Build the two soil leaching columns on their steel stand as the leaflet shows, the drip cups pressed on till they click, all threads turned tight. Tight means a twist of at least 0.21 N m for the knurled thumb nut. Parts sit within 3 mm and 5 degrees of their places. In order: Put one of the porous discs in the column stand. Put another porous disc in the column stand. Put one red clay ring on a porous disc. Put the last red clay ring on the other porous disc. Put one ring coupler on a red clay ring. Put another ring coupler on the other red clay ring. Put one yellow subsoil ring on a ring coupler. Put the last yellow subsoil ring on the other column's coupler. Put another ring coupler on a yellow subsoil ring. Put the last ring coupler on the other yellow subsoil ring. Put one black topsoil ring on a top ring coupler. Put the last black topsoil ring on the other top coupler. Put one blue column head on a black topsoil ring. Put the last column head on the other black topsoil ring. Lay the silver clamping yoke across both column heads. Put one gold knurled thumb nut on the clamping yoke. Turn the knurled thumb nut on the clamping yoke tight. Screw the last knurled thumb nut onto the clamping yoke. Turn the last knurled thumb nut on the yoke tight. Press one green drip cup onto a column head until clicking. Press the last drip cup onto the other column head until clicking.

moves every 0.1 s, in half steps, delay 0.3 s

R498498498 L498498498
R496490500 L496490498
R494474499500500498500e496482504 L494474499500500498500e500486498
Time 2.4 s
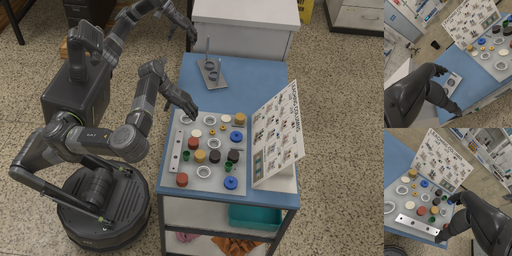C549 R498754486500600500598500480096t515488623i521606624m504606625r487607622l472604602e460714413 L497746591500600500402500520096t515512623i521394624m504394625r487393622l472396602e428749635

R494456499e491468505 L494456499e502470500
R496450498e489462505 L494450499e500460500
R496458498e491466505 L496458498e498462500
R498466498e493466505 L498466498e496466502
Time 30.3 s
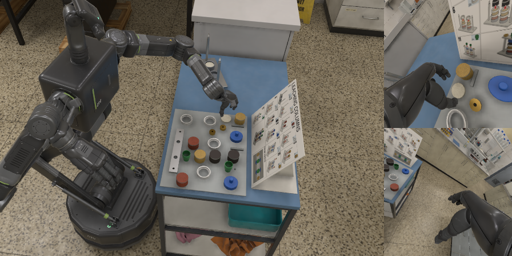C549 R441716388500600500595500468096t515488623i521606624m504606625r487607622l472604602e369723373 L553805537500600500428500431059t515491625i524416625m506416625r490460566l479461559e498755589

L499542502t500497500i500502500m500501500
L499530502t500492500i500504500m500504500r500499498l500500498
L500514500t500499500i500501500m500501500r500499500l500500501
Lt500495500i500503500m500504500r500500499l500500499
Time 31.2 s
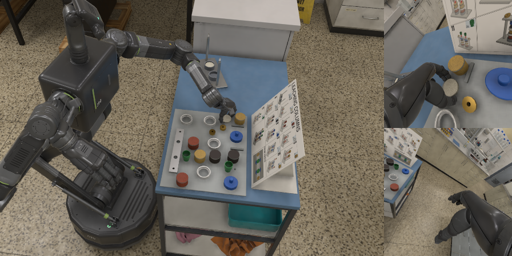C549 R441716388500600500595500468096t515488623i521606624m504606625r487607622l472604602e369723373 L553817537500600500428500431051t515485625i524420625m506420625r490460565l478461559e496760588

Lt500499500i500501500m501500500
Lt500494499i500503500m500502500r500500499
Lt501488498i499505499m500504499r500500497l501500497
Lt501484497i499507498m500507498
Li499507499r500500497
Li499509499m500508499r500500497l501499497
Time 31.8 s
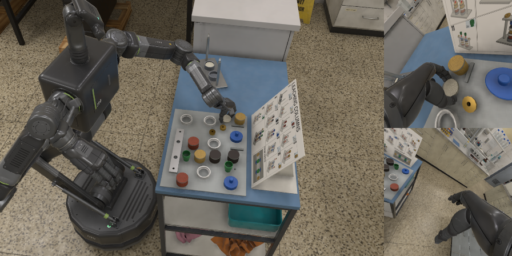C549 R441716388500600500595500468096t515488623i521606624m504606625r487607622l472604602e369723373 L553817537500600500428500431046t515484625i524424626m506423625r490460566l478461559e496760588

Lt501485498
Lr500500497
Li499508499r500500497l500500498
hold
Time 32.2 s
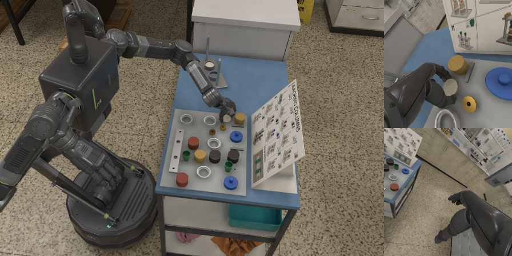C549 R441716388500600500595500468096t515488623i521606624m504606625r487607622l472604602e369723373 L553817537500600500428500431044t515483624i524424625m506424625r490460562l479461556e496760588

L499492502r500499497l500500498
L498478505
L490468522
L477472547r499499499l500499499e487478549
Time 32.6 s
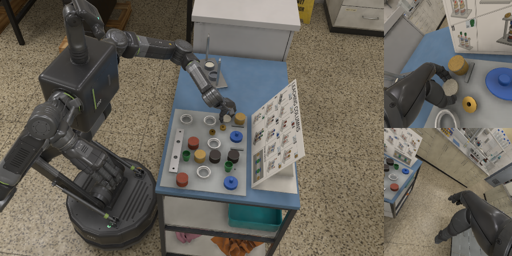C549 R441716388500600500595500468096t515488623i521606624m504606625r487607622l472604602e369723373 L553817537500600500428500431044t515483624i524425625m506424625r491460559l479460553e496760588

L462480571500502500500e472474573
L452486588
L447488597500504500500r500498499l500499499
L443492600500506500500
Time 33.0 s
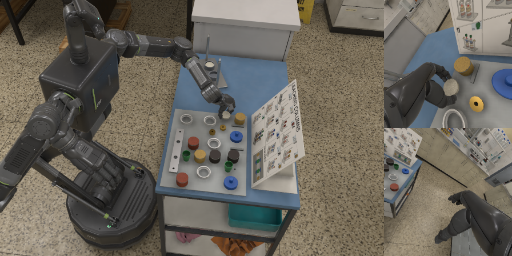C549 R441716388500600500595500468096t515488623i521606624m504606625r487607622l472604602e369724373 L551812541500600500428500431044t515483625i524424625m506424626r490459557l479460552e495758593

L443490600500508500500
L443490600499508502500
L449488602499506502500
L454486604500506500500
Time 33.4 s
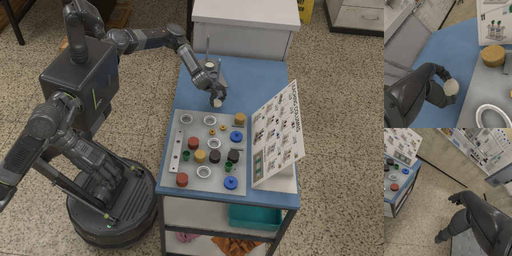C549 R441716388500600500595500468096t515488623i521606624m504606625r487607622l472604602e369724373 L541810559501600500426501433043t515483625i524424625m506424626r490457556l478458551e484752611

L467484606500506500500
L482484610502506501500
L506486605500506500500
L533488600
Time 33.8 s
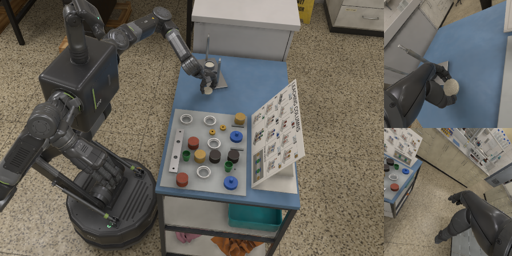C549 R441716388500600500595500468096t515488623i521606624m504606625r487607622l472604602e369724373 L530808579501600500423500436043t515483625i524424625m506424626r490457556l478458550e468740628

L552494582500504500500
L559500565
L551506544
L537510525
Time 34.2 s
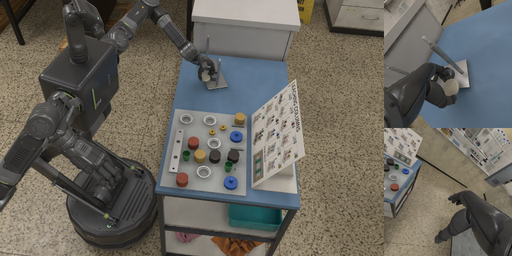C549 R441716389500600500595500468096t515488623i521606624m504606625r487607622l472604602e369724373 L530805601501600500420500440043t515483625i524425625m506424626r490457556l478458550e455728635

L523510512
hold
hold
hold
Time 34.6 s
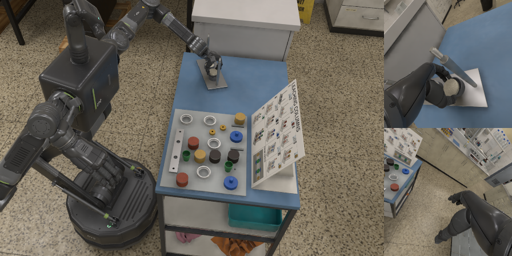C549 R441716389500600500595500468096t515488623i521606624m504606625r487607622l472604602e369724373 L540806611500600500420500441043t515483625i524425625m506424626r490457556l478458550e456729634

hold
hold
L501500498
L502500496
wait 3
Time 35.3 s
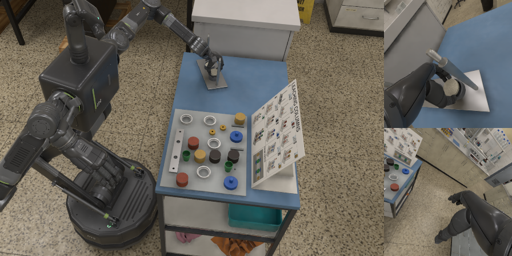C549 R441716389500600500595500468096t515488623i521606624m504606625r487607622l472604602e369724373 L541807612501600500420501440043t515483625i524425625m506424626r490457556l478458550e457730634

L501498498499500502500
L501500498
L501502498
L501506498
L501508498m499508498
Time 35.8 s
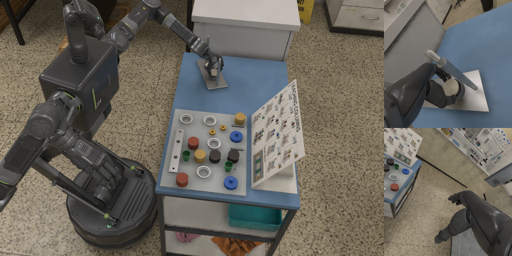C549 R441716389500600500595500468096t515488623i521606624m504606625r487607622l472604602e369724373 L541807611500600500420500440043t515483625i524425625m506424626r490457556l478458550e457730634

L501508498
L500506500
L500504500
L500504500
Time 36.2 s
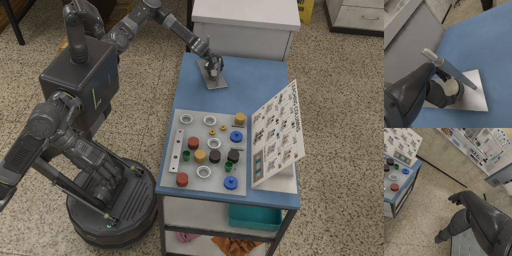C549 R441716389500600500595500468096t515488623i521606624m504606625r487607622l472604602e369724373 L541808611500600500420500440043t515483625i524425625m506424626r490457556l478458550e457731634

L500498500
hold
hold
hold
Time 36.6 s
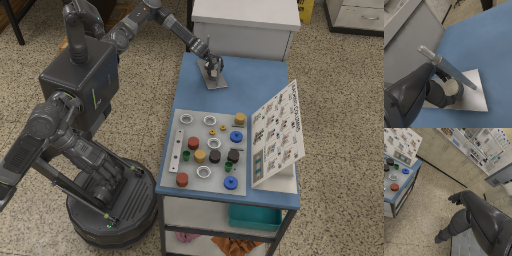C549 R441716388500600500595500468096t515488623i521606624m504606625r487607622l472604602e369724373 L541809611500600500420500441043t515483625i524425625m506425625r490457556l478458550e458731634

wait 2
L501500498t501489498i500505499m500505498
Lt500497500i500501500m500501500
Lt500501500i500499500m500499500
Lt500501500i500499500m500499500
Lt500501500i500498500m500498500
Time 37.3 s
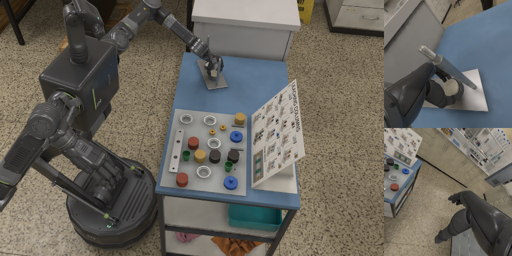C549 R441716389500600500595500468096t515488623i521606624m504606625r487607622l472604602e369724373 L541809611500600500420500440044t515483625i524425625m505425625r490457556l478458550e458731634

Lt500502500i500497500m500497500
Lt500503500i500497500m500496500
Lm500496500
L499496497t500503500i500497500m500496500r500502502l500501502
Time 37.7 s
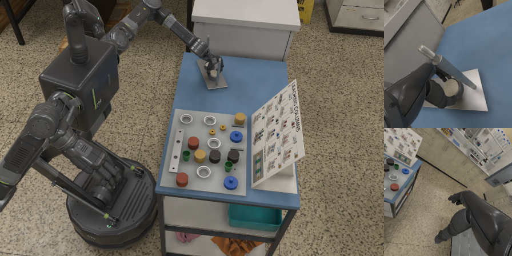C549 R441716389500600500595500468096t515488623i521606624m504606625r487607622l472604602e369724373 L541809611500600500420500440047t515485625i524423626m505423625r490457556l478458550e458731634

L490488493i500497500r500501504l501502505
L479480484t500502500i500496500m501497500r500502507l500501504
L462478468500504500500t500502500l501502504
L447482453502510501500r500500504l500501504
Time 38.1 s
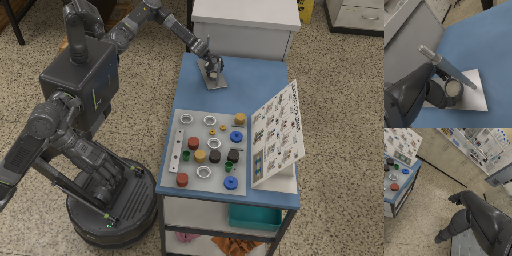C549 R441716389500600500595500468096t515488623i521606624m504606625r487607622l472604602e369724373 L541809611500600500420500440054t515488625i524420626m506419625r490457556l478459551e458731634

L436488432502518501500r500500502l501501504
L436492417504524502500r500500502
L445494402504528502500
L457494394504530502500r500501501
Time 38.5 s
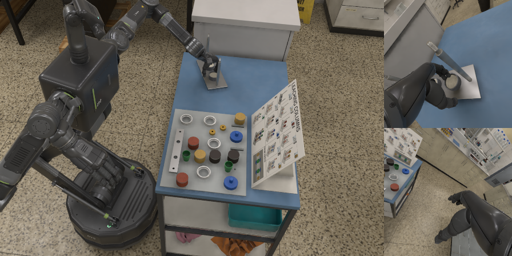C549 R441716389500600500595500468096t515488623i521606624m504606625r487607622l472604602e369724373 L534805605500600500418500443060t515491625i524416626m506416625r490459563l479461557e454727635

L468494388504534502500r500501501
L477496387504536502500
L483496384504538502500r500500501
L490496384504540502500
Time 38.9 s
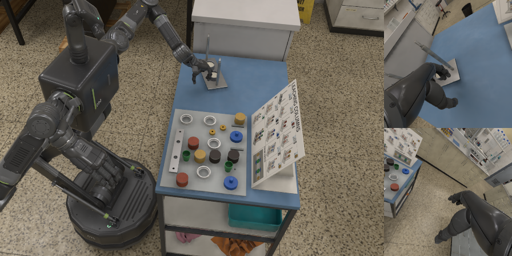C549 R441716389500600500595500468096t515488623i521606624m504606625r487607622l472604602e369724373 L522804587500600503409501459060t515491625i524416626m507416625r490459565l479461559e455728635

L492498385504540502500
L493500388504540500500e564556449
L492500385504538500500
L490498384504538500500
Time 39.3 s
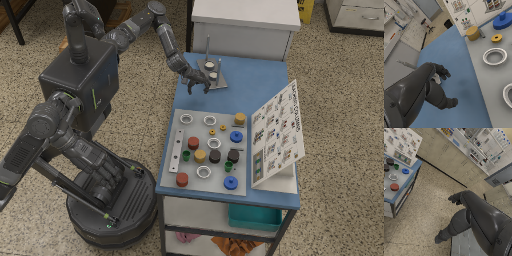C549 R441716389500600500595500468096t515488623i521606624m504606625r487607622l472604602e369724373 L518803564501600506401501484060t515491625i524416626m507416625r490460566l479461559e465739630

L490500384504536502500
L492500385504534502500
L492500385504532500500e559540410
L492500385503528499500e555534404
